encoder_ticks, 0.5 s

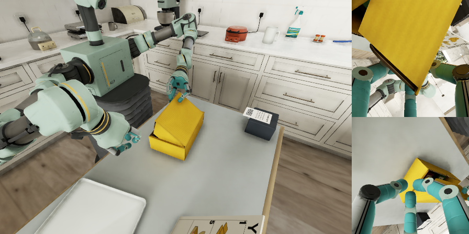R joints 90 66 -63 94 -108 127 81, 450 -335 177, -1 47 -89, -2 88 47, 10, tips 0 -13 147, 11 6 146, -11 7 146. L joints 116 35 -126 122 -73 -9 83, 460 -48 165, 20 -92 -35, 98 19 6, 29, tips 0 27 146, 17 -13 144, -16 -10 145. Torso joints 226. Base. Camera 726 -570 555, -34 69 -64, 90 44 -1
3069,2794,1328,3120,817,3489,2969,10,0,-13,147,11,6,146,-11,7,146,3370,2445,613,3439,1218,1944,2989,29,0,27,146,17,-13,144,-16,-10,145,226,0,0,2048

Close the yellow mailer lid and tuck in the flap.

3070,2793,1329,3121,817,3489,2971,10,0,-13,146,12,6,146,-12,7,147,3370,2444,612,3438,1219,1944,2989,35,0,27,146,22,-13,146,-21,-12,146,226,0,0,2048
